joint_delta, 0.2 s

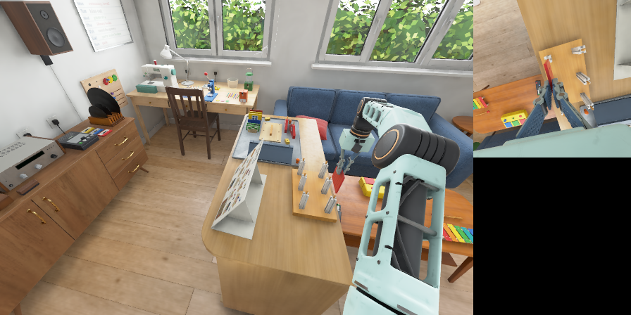R joints 19 59 14 47 -12 76 -8, 680 -152 258, -1 0 -100, 0 100 0, 5. Torso joints 443. Base. Camera 3 154 810, 76 17 -63, 22 -97 0

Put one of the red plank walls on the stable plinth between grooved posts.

R495523500463498511492496 B500500500
